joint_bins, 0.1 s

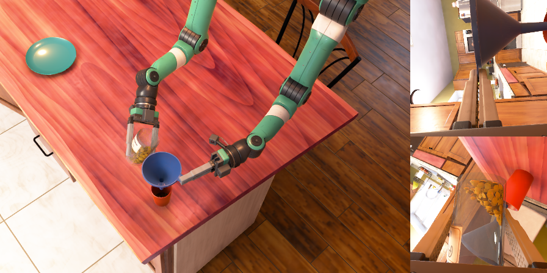R joints 9 10 91 46 -47 -78, 523 -157 138, 84 39 -36, -53 72 -45, 68. L joints -9 18 72 96 -22 -7, 565 18 209, 85 -52 5, 5 -1 -100, 1. Torso joints 421. Base. Camera 1049 264 1355, -48 -19 -86, -47 88 6

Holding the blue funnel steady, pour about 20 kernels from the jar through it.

122 135 128 102 129 141 185 128 131 113 155 126 99 0 128 128 128 128
